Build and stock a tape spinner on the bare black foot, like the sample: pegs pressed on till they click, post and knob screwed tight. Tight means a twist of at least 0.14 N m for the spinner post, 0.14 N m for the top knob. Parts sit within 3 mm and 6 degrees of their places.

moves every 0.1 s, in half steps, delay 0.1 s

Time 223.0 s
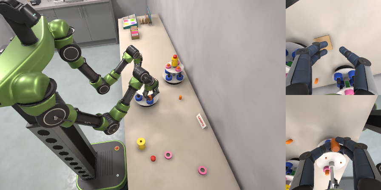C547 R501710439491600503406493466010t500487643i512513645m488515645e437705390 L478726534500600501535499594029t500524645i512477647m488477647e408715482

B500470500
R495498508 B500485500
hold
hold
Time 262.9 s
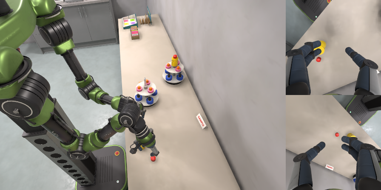C547 R494688337499600501422499562041t500470646i512529646m488529646e412685345 L480720399499600501565500576062t500540645i512461646m488461646e403683441

R498506476 L509552396498514498500
R497502492500502500500 L505560420498512500500
L503556454498510500500
L501544480
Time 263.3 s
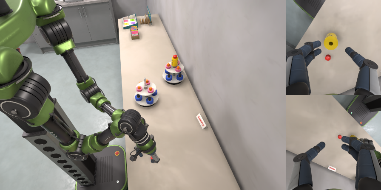C547 R494689332500600501423499564041t500470646i512529646m488529646e412685344 L482730381499600501572500570062t500540645i512461646m488461646e409680431

L498526496
hold
hold
hold
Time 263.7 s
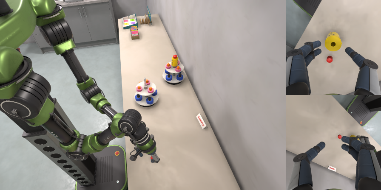C547 R494689332500600501423499564041t500470646i512529646m488529646e412685344 L482735379500600500573500568062t500540645i512461646m488461646e410679430

hold
hold
hold
R498498504 L500500504
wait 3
